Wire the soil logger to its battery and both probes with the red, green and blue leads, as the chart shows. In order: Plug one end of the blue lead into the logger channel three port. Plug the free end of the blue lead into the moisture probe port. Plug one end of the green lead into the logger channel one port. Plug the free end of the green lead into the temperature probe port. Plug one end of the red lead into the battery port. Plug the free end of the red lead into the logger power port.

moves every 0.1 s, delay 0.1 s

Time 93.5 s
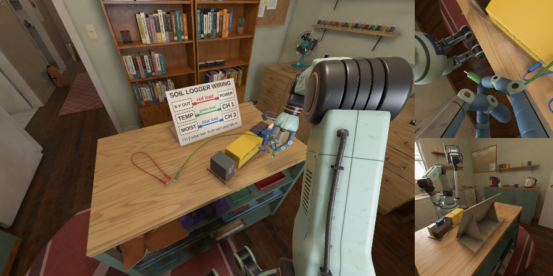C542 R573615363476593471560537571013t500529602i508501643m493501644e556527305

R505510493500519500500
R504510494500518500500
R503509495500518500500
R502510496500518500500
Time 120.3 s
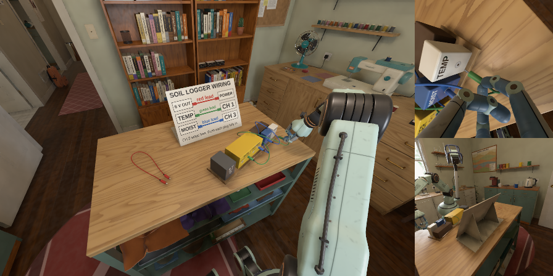C542 R607638406471590532560543433011t500528601i506500644m493501643e578548320

R498500501500502501500
R497499502500504501500
R496498503500505500500
R496498503501505500500
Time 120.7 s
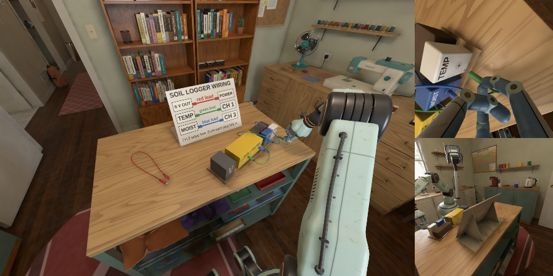C542 R606638406471590533557544431011t500528601i506500644m493501643e577547320

R495499504
R496500504500501500500
R497500504
R497500503
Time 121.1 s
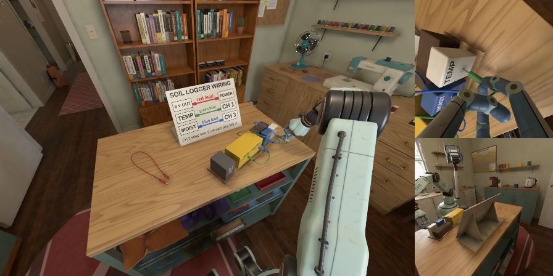C542 R604637408473590535555544429011t500528601i506500644m493501643e576547320

hold
hold
hold
hold
R498500502
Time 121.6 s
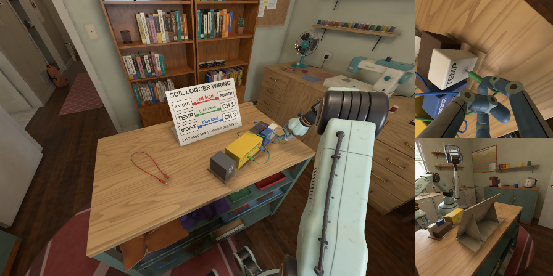C542 R603637408473590535555544429011t500528601i506501644m493501643e576547320

R497500504
R496499504
R495499505t500500501
R495499505i489497494m511496493
